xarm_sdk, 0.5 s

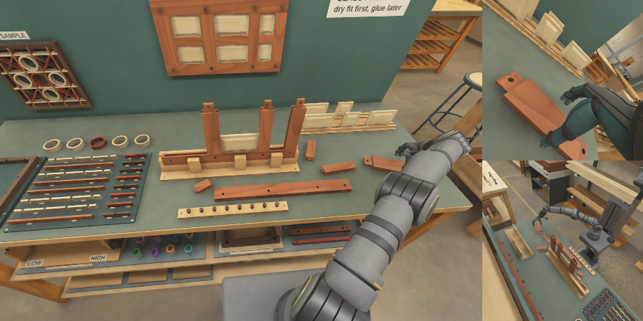R 499 -475 893, 0 0 -100, 93 -36 0, 71, tips 12 -3 105, 20 82 105, 6 81 105. Base. Head -5 48. Camera 18 151 1494, 67 -6 -74, -9 -100 0
arm.set_servo_cartesian([498.5, -475.3, 893.0, 179.8, -0.1, 68.7])
arm.set_gripper_position(753)
arm.move_thumb(12.3, -2.7, 104.9)
arm.move_index(20.2, 81.6, 105.2)
arm.move_middle(5.9, 81.1, 105.3)
base.move(0.0, 0.0, 0.0)
head.move(-5.0, 48.1)

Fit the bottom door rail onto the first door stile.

arm.set_servo_cartesian([498.4, -475.1, 866.9, 179.8, -0.1, 68.6])
arm.move_thumb(12.3, -2.6, 104.9)
arm.move_index(20.2, 81.7, 105.2)
arm.move_middle(5.9, 81.3, 105.3)
head.move(-5.1, 48.1)
